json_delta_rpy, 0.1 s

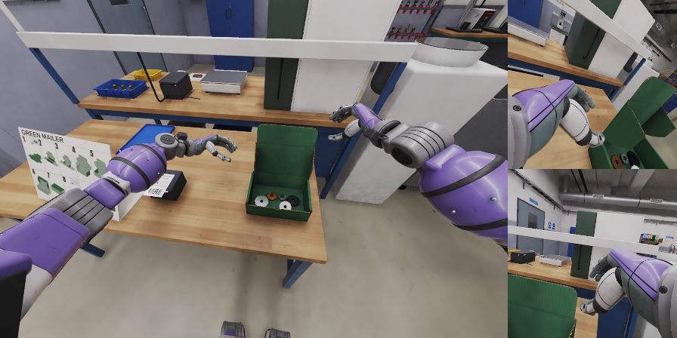R 566 -175 333, 48 48 -74, 86 -10 49, 51, tips 15 14 124, 21 80 125, 4 80 125, -12 81 122. L 569 161 188, -7 -87 -49, -100 8 0, 54, tips 15 -12 124, 21 -81 125, 4 -81 125, -12 -82 122. Base. Head 7 47. Camera 93 10 626, 67 9 -73, 13 -99 0

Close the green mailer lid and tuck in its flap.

{"right": {"position": {"x": 4.1, "y": 9.9, "z": 6.4}, "rotation": {"roll": -2.5, "pitch": -2.5, "yaw": -1.8}, "grip": 0.54}, "left": {"grip": 0.56}}
